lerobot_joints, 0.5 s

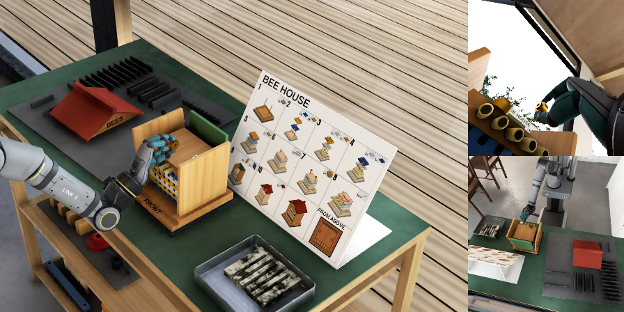R joints 12 50 -4 93 -10 -86 12, 676 -96 200, 100 2 -9, 9 -2 100, 10, tips 12 24 104, 13 54 105, 6 38 52. Torso joints 496. Base. Camera -18 -1165 1131, 51 62 -60, 78 -63 1
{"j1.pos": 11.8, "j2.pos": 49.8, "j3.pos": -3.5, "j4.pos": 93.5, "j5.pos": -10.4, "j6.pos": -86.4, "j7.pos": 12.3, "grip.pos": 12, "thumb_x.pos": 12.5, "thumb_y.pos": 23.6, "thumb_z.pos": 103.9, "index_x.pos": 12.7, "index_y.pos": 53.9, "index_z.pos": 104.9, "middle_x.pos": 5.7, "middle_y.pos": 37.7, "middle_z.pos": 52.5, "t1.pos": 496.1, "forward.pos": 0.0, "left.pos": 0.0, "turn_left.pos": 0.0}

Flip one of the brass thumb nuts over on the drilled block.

{"j1.pos": 7.1, "j2.pos": 52.3, "j3.pos": -22.0, "j4.pos": 85.7, "j5.pos": -33.6, "j6.pos": -89.2, "j7.pos": -7.2, "grip.pos": 0, "thumb_x.pos": 13.9, "thumb_y.pos": 38.1, "thumb_z.pos": 99.2, "index_x.pos": 14.9, "index_y.pos": 39.7, "index_z.pos": 100.2, "middle_x.pos": 5.7, "middle_y.pos": 37.7, "middle_z.pos": 52.4, "t1.pos": 496.1, "forward.pos": 0.0, "left.pos": 0.0, "turn_left.pos": 0.0}
